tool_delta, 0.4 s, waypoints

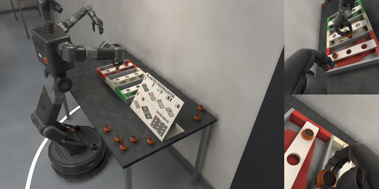R -214 1023 1861, 0 100 -1, 90 1 43, 27, tips 15 24 125, 24 65 126, 6 67 125, -10 43 56, -22 42 50. L -406 824 2121, 0 100 -1, -79 0 61, 72, tips 15 -3 124, 24 -90 126, 6 -90 125, -10 -40 66, -21 -39 60. Base. Camera 1157, 0 59 81, 100 -1 0

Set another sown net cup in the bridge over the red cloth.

R572525510499501486485t501509498i498495499m500497499r500500500l500500500 L500500500501499500499t500500500i500499500m500499500r500499499l500500500 B501500500
